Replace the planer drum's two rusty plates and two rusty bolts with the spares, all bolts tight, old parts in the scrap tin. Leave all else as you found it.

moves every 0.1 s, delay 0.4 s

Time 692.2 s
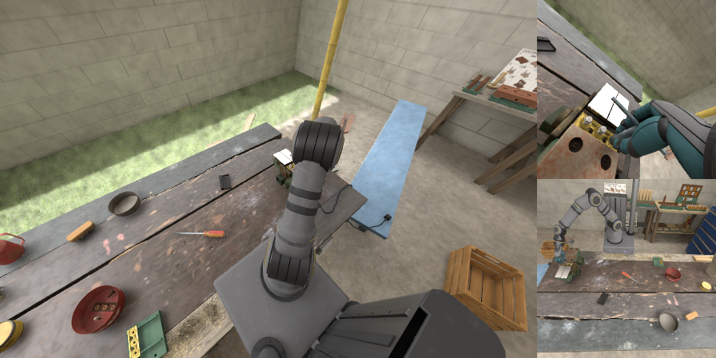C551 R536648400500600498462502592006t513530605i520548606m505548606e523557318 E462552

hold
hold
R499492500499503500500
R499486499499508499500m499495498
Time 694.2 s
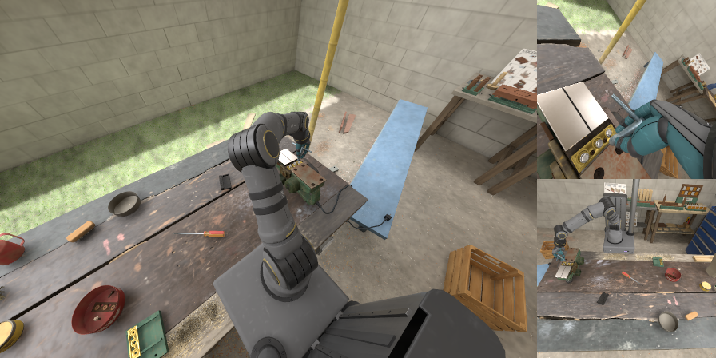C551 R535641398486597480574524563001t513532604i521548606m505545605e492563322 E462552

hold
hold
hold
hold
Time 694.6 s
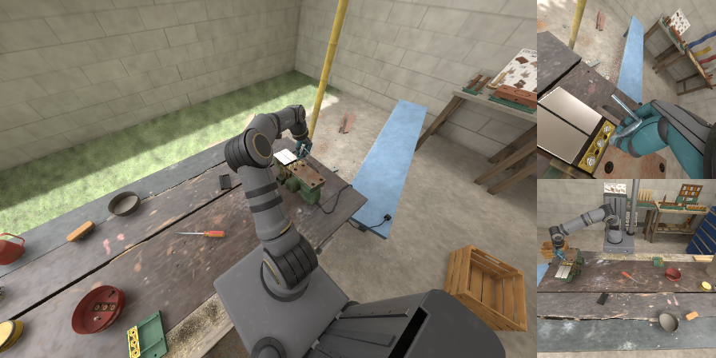C551 R534640398477596481590528533001t513532604i521548606m505545605e489569326 E462552

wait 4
R497503500502502497500
R494506501504504494500i497491497m500498499
R492510501505504493500
R493512501504503494500
R496512500
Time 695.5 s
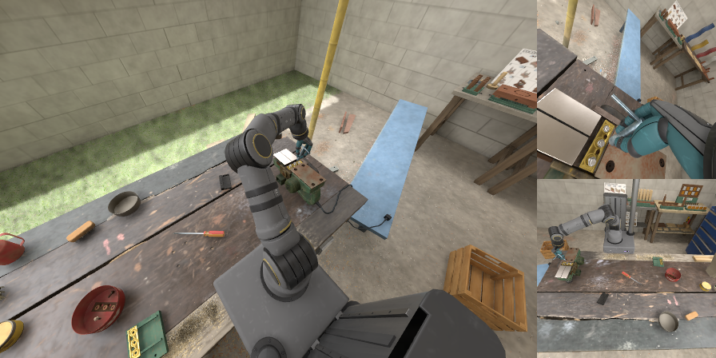C551 R534640398476595482591528530001t513532604i521548606m505545605e489570327 E462552

R498509500501501498500
R498505499
R497503498
R496501498
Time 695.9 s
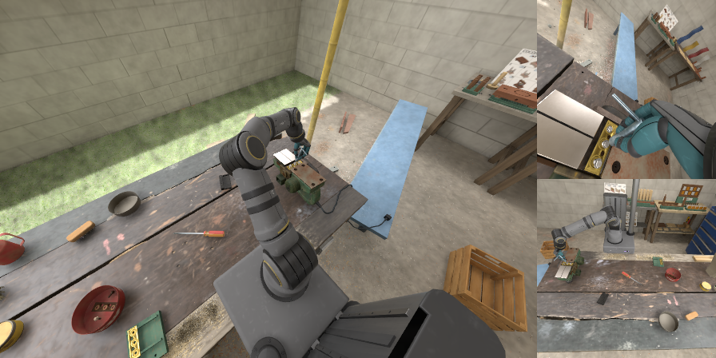C551 R533643398481597486594522527002t513532604i520548606m505545605e485571326 E462552

R496501497501500499500
R494501497504500494500
R493501496508500487500m501499500
R492501495511500482500
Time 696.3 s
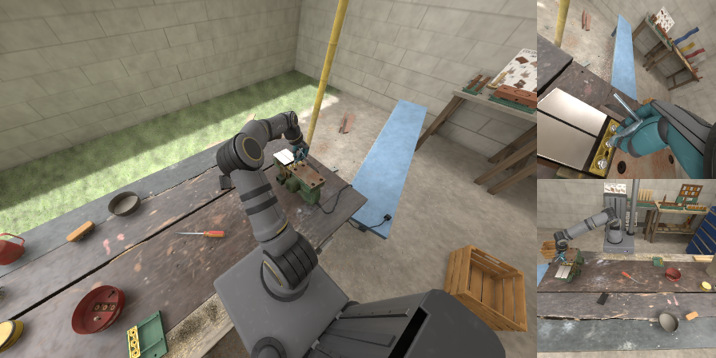C551 R532645398483598488594520527001t513532604i520548606m505544605e484572326 E462552

R492502495513500479500
R492502495513500479500
R493503497512500482500
hold
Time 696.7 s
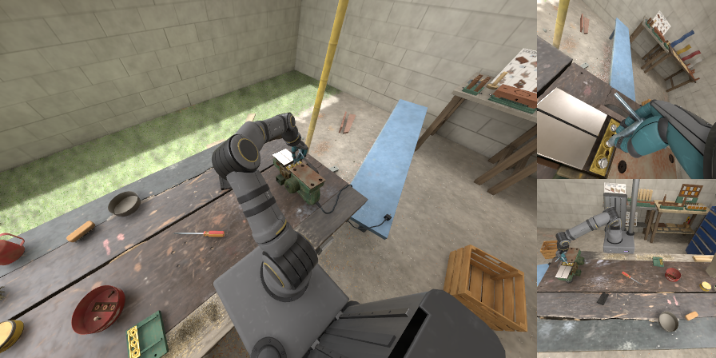C551 R531645397487599491595515527001t513532604i520548606m505544604e480572324 E462552

R499503500503499495500
hold
R501503501499500501500
hold
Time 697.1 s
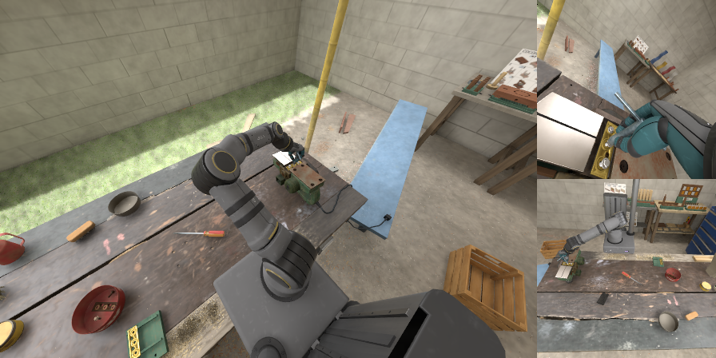C551 R530645396508600504596491527002t513532604i520548606m505544604e469577317 E462552

hold
Rt500509497m500501500
hold
hold
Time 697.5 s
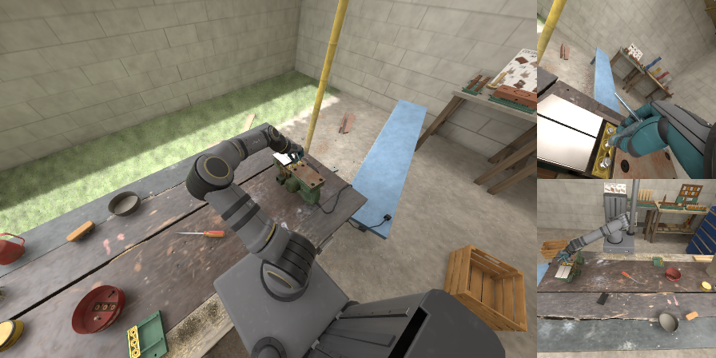C551 R530645396513599507595486528002t514532604i520548606m505544604e467579316 E462552

R501498501498500503500
R503493501496500506500
R507490502493500511500
R510487504491500515500
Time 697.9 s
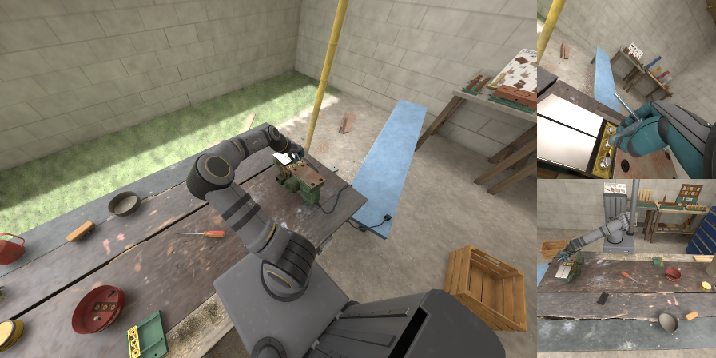C551 R530645396512599507595486527002t513532604i520549606m505545604e467579316 E462552

R512487504489500517500
R512488505489500518500
R511489504490500516500
R509491503492500513500
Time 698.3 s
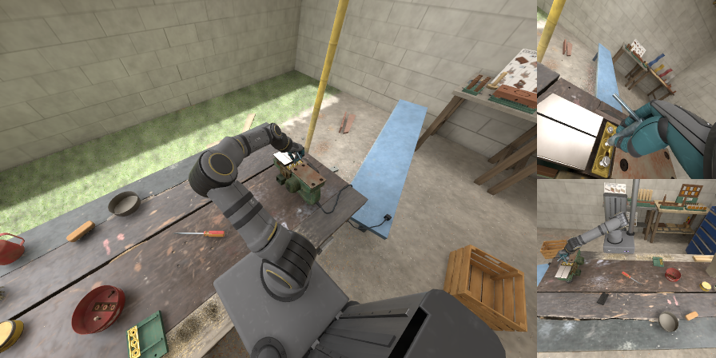C551 R530644396507600504596492528002t513532604i520549606m505545604e470576317 E462552

hold
R502496501497500505500
hold
hold
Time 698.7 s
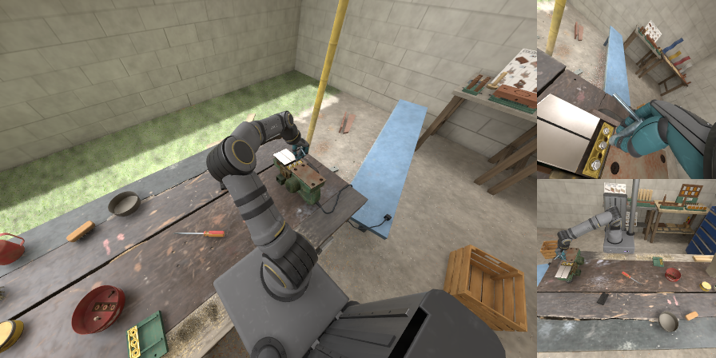C551 R533640397490599492596512527002t513532604i520549606m505545605e481570322 E462552

hold
hold
hold
hold
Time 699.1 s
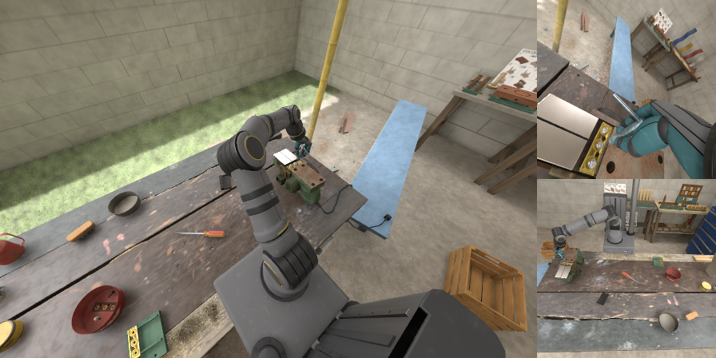C551 R534639397483598488594520526002t513532604i520549606m505545605e485569324 E462552

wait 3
R501500500
hold
hold
R499503500502495500500
R498505501503490501500t500508497
R496508501504485501500
R496509502505482501500
R496511501505484501500
R497512501504488501500
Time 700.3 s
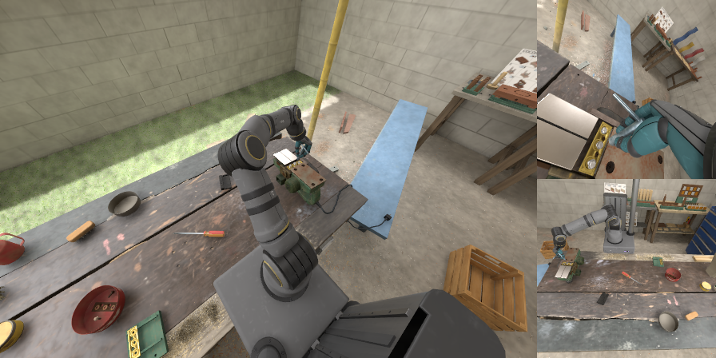C551 R534639397483598488594520527002t513532604i520549606m505545605e485569324 E462552

R499511500
R499509500
R499505500
R498503499
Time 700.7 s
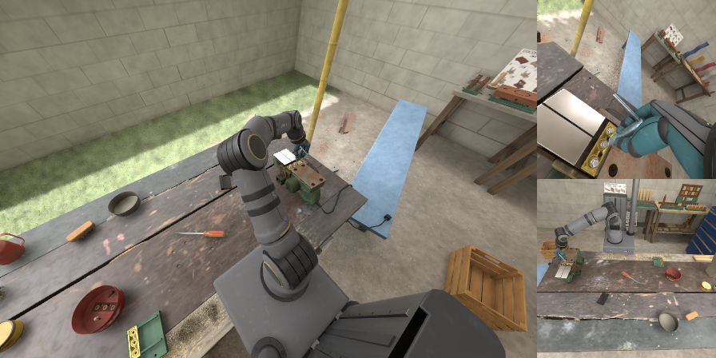C551 R533642398483598489588520543002t513532604i520549606m505545605e486566322 E462552

R497501498
R496501497500500499500
R494501496504500494500
R493501496508500487500
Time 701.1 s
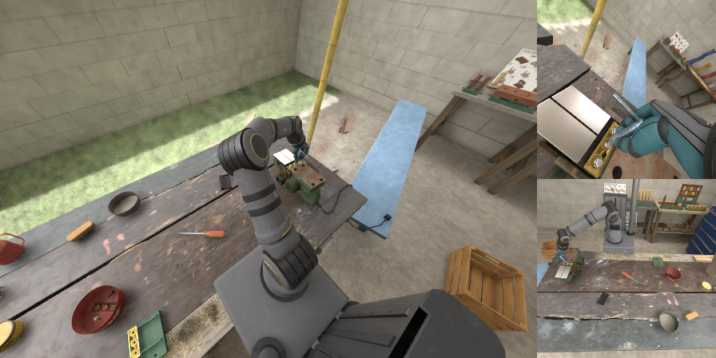C551 R532645398483598490585519548002t513532604i520549606m505546605e487565322 E462552

R491502495512500482500
R491502495513499479500
R492503495513499480500
R493503496511499482500
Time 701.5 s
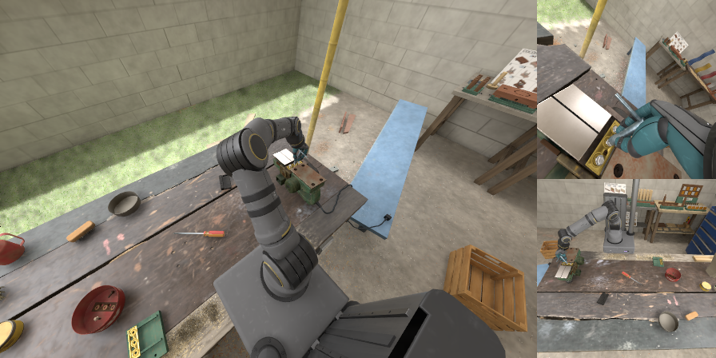C551 R532645397484598491586518548002t512533604i520549606m505546605e486565321 E462552

R496503499
R499504500503500495500
hold
hold
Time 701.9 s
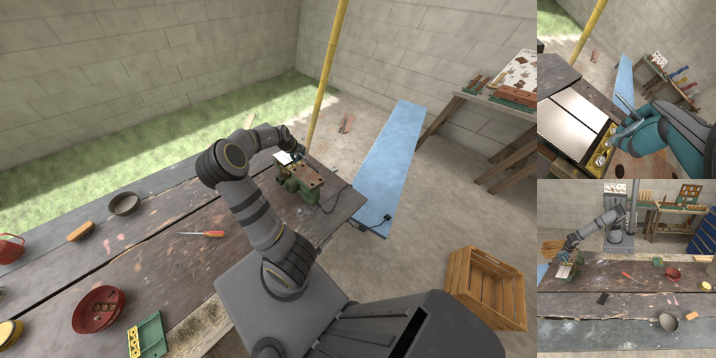C551 R530645396503600504587495550002t512533604i520549606m505546604e474569315 E462552

Rt501507498
R499503501
hold
hold
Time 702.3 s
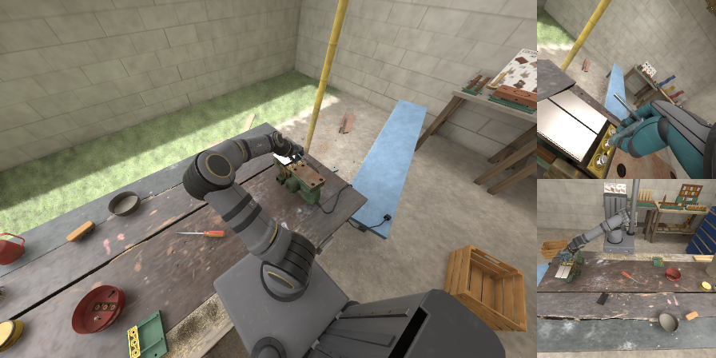C551 R530645396512599510586484549002t512533604i520549606m505546604e468573312 E462552

R501498501497500503500
R503493502495500506500
R507490503493500511500
R510487504491500515500e534478512
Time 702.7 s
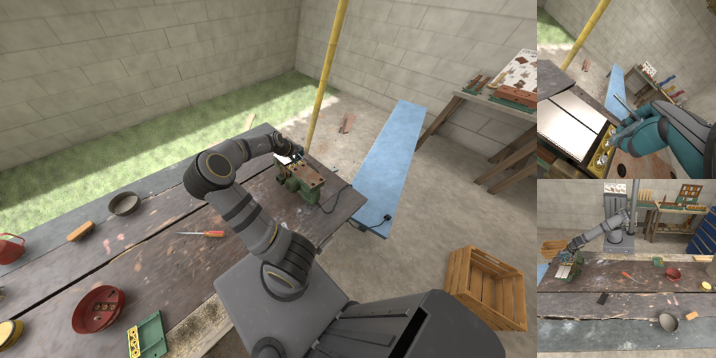C551 R530645396512599510586484549002t512533604i520549606m505546604e469573313 E462552

R511487505489500517500e539480515
R512487505489500518500
R510489505490500516500
R508490504492500513500
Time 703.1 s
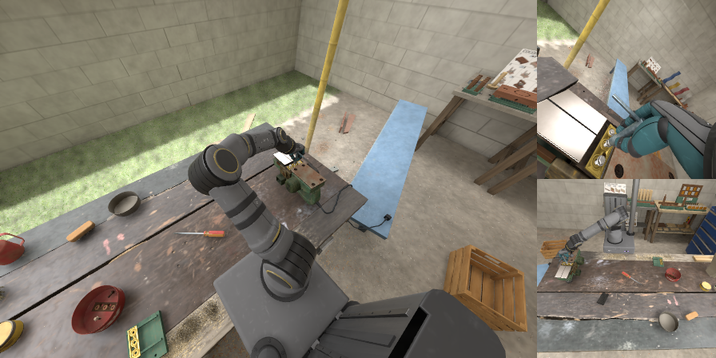C551 R531643396506600505586492550002t512532604i520548606m505546605e472570313 E462552

R505493503495500509500
hold
hold
Rt502508497m500499500
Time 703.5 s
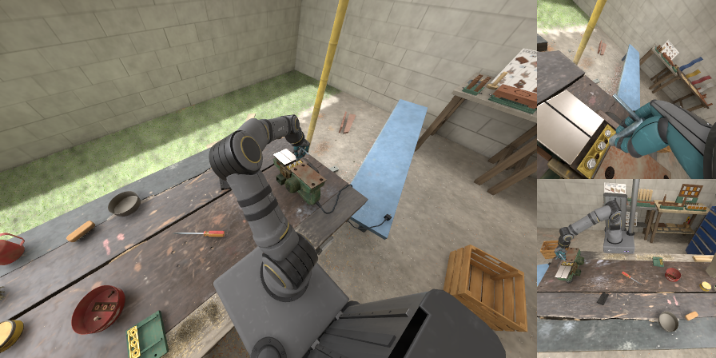C551 R533640397489599494586513549002t512532604i520548606m505546605e483565318 E462552

hold
hold
hold
hold
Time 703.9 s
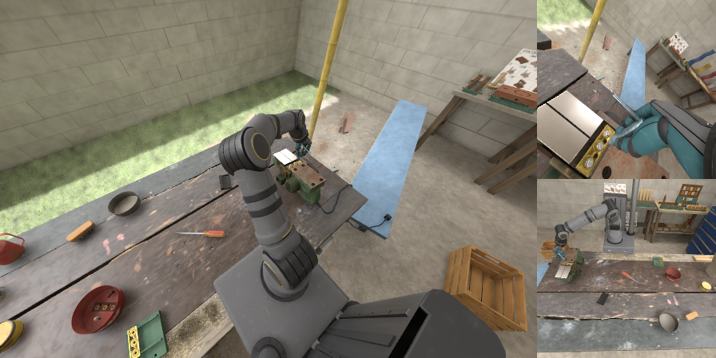C551 R534639398483598490585520549002t512532604i520548606m505546605e488564320 E462552

hold
R497506500499502498500
R495512500499503497500
R494516501
R495516501500502498500
R497512501
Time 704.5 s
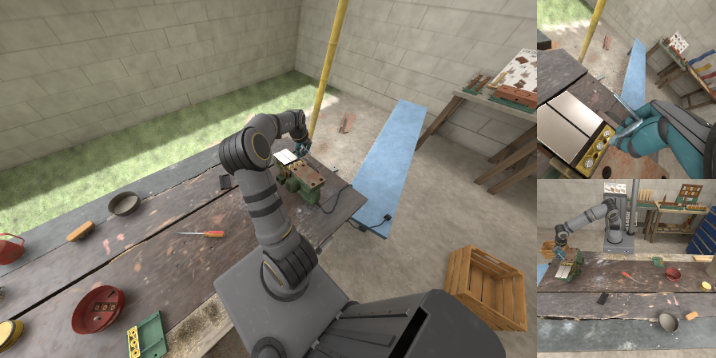C551 R534639398483598490585520549002t513532604i520548606m505545605e488564320 E462552

R499509500
R498505499
R498503498
R496501498
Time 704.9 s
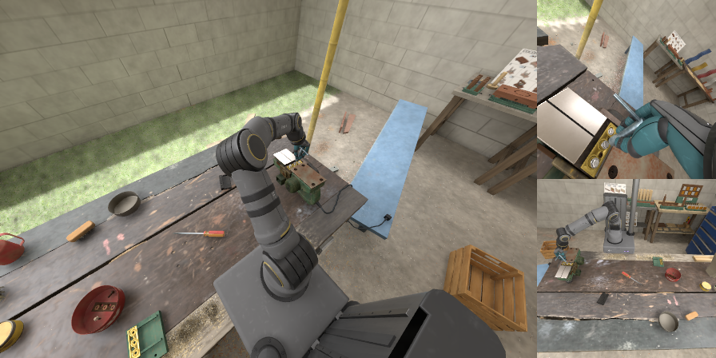C551 R533643398485598490587518546002t513532604i520548606m505545605e486566321 E462552

R496501497500500499500
R494501497504500494500
R493501496508500487500
R492502495511500482500
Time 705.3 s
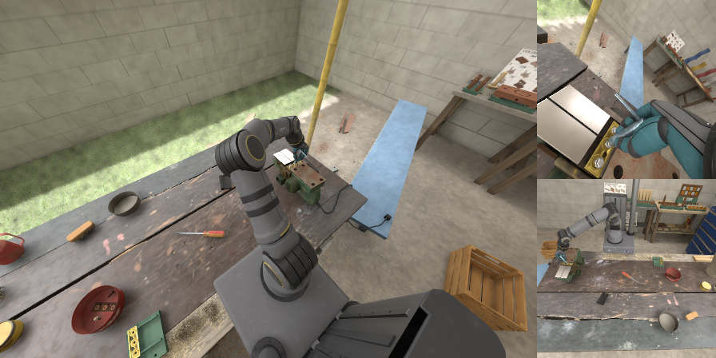C551 R532645398485598490587518546002t513532604i520548606m505545605e485567322 E462552

R491502495513500479500
R493501496513500479500
R494501497512500482500
hold
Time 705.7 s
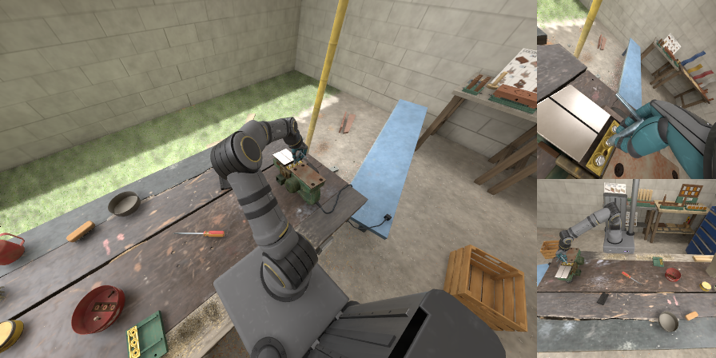C551 R531645397490599493588512546002t513532604i520548606m505545605e482567320 E462552

R499500500504500495500
R501500501501500499500
R501500501
hold
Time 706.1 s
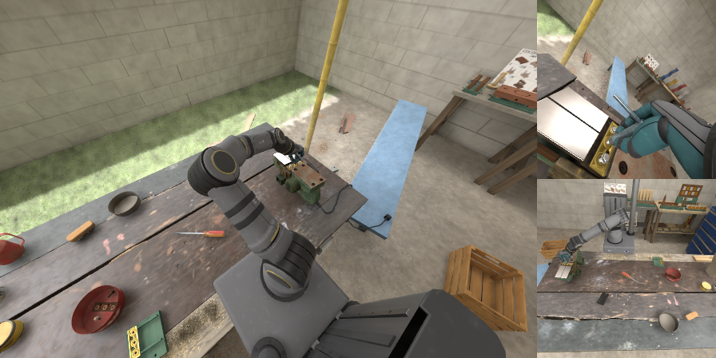C551 R530645396510599506588488546002t513532604i520548606m505545605e469573314 E462552

hold
Rt501506498i499493497
Rt500502499i500498499
Rt500499500i500501500m500501500
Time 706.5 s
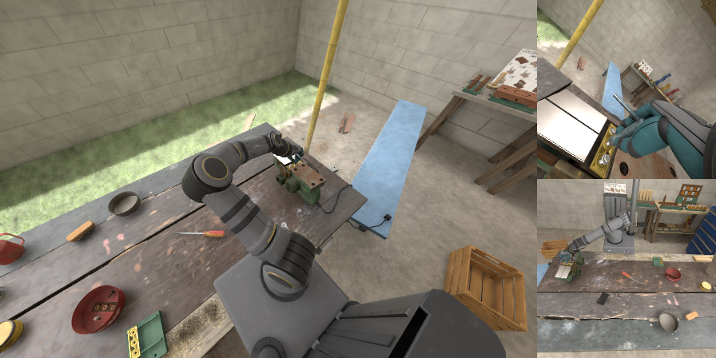C551 R530645396515598510587482546002t513532604i520548606m505545605e467576313 E462552

Rt500499500i499502500m500502500
Rt500498500i499502500m500503500
Rt500497500i499502500m500503500
Rt500494500i500506499m500508500
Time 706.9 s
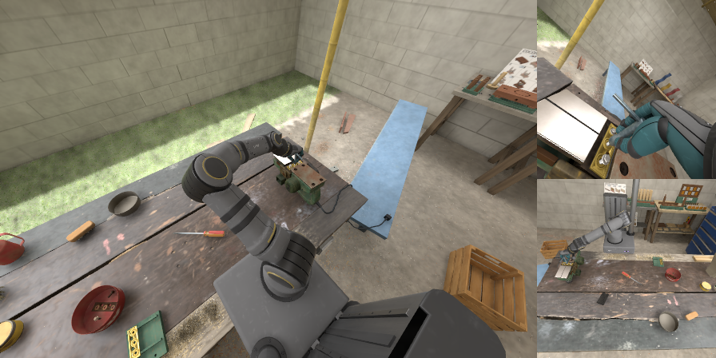C551 R530645396514598510587483546003t513531604i520549606m505545605e467576313 E462552

Rt500490500i500509499m500512500
Rt500492501i500507500
Ri500504500m500506501
hold
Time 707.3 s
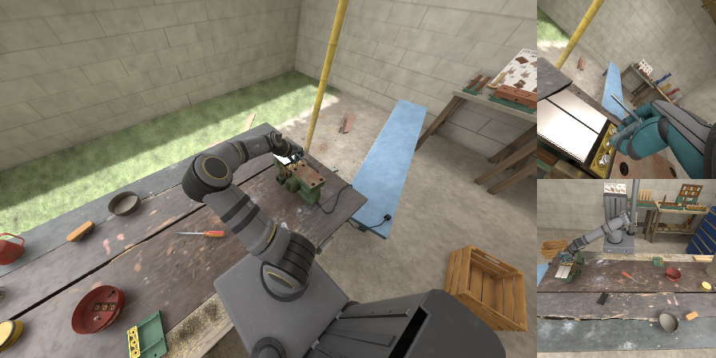C551 R530645396514598510587483546008t512529604i519552606m505548605e467576313 E462552

hold
R500499500499500501500t500498500i500501500m500501500
R501494501498500503500t500493500i500507500m500507500
R501487502496500506500t500487500i500512500m500512500
R501479504494500508500i500511500m500512500
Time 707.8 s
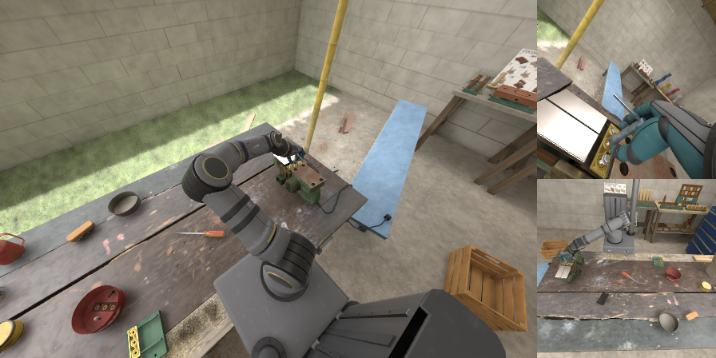C551 R530645396514598510587483546026t512520605i520559605m505559605e467576313 E462552

R502474505493500510500
R501475504494500509500
R502478503495500508500
R501485502
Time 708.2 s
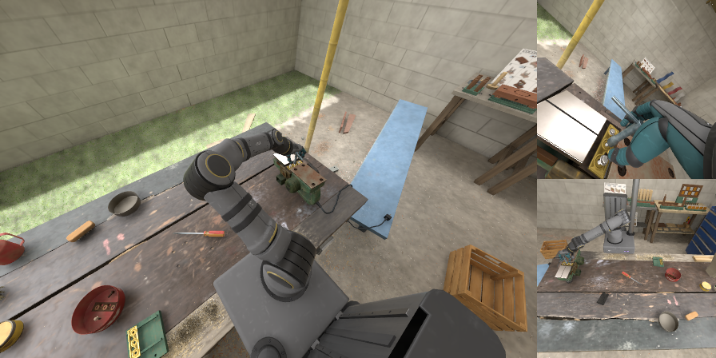C551 R530644396511599508588487546042t512512605i520567605m505567606e468574313 E462552

R501491502498500503500
hold
hold
hold
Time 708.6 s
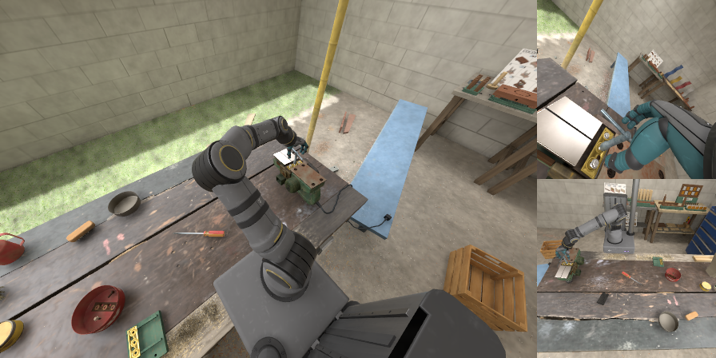C551 R530636397502600501589498546052t512507605i520571605m505572605e475568314 E462552

hold
hold
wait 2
R499499500500478501500
R499499499499456501500
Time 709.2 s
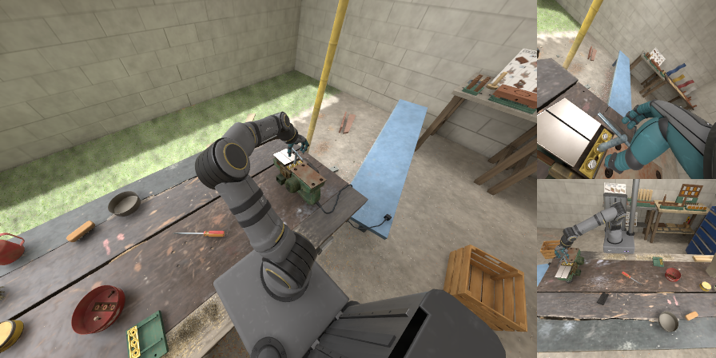C551 R530635397500600500589500546052t512507605i520571605m505572605e477566314 E462552

R499497498500442501500
R499495498500439500500
R498492499501441500500
R499489499502443500500
R500486500502444500500
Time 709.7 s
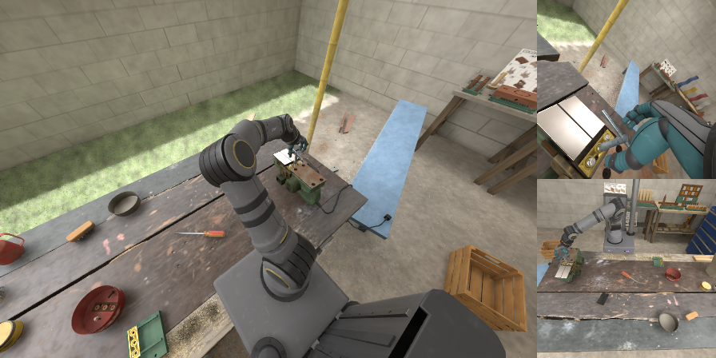C551 R530635397499600499575501566052t512507605i520571605m505572605e481562312 E462552

R501485499503441500500
R500485500503435501500
R500487501502429501500
R500489501502425502500
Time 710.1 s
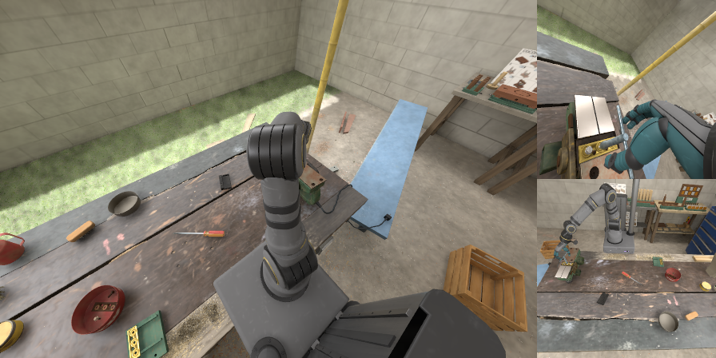C551 R529635396499600497524503597052t512507605i520571605m505572605e504550306 E462552

R501493501502423502500
R502496499501422503500
R502501499500434503500
R502506498500456502500
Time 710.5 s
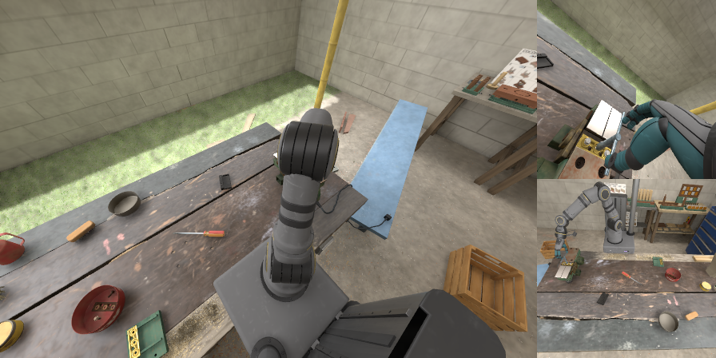C551 R529631396502600498459503591052t512507605i520571605m505572605e516550307 E462552

R501512499
R500516499500491501500
R499516500500510500500
R499512501500535500500
